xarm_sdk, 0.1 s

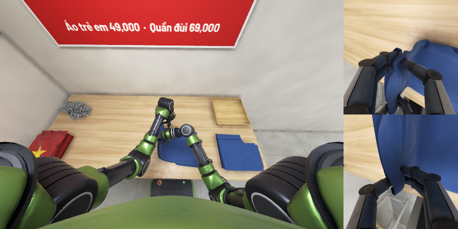R 377 76 957, 1 47 -88, 0 -88 -47, 0, tips 0 -8 141, 12 7 144, -12 8 144. L 516 75 954, 0 47 -89, 0 -89 -47, 1, tips 0 6 141, 12 -12 145, -12 -11 145. Base. Head 0 57. Camera 103 -1 1719, 54 0 -84, 0 -100 0
right.set_servo_cartesian([377.1, 76.2, 956.9, -152.1, -0.4, -0.2])
right.set_gripper_position(0)
right.move_thumb(0.0, -8.1, 141.4)
right.move_index(11.5, 7.3, 143.9)
right.move_middle(-11.5, 8.0, 143.8)
left.set_servo_cartesian([515.9, 74.9, 954.2, -152.3, 0.1, -0.2])
left.set_gripper_position(4)
left.move_thumb(0.0, 6.3, 140.6)
left.move_index(11.5, -11.7, 145.3)
left.move_middle(-11.5, -11.0, 145.2)
base.move(0.0, 0.0, 0.0)
head.move(0.0, 57.3)

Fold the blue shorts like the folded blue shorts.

right.set_servo_cartesian([377.1, 72.3, 959.3, -151.9, -0.4, -0.2])
right.move_thumb(0.0, 12.8, 129.1)
right.move_index(11.5, -10.1, 135.5)
right.move_middle(-11.5, -10.0, 134.9)
left.set_servo_cartesian([516.2, 71.8, 956.6, -152.1, 0.1, -0.3])
left.set_gripper_position(0)
left.move_thumb(0.0, -12.7, 129.3)
left.move_index(11.5, 9.5, 135.1)
left.move_middle(-11.5, 9.9, 135.2)
base.move(0.1, 0.0, 0.0)
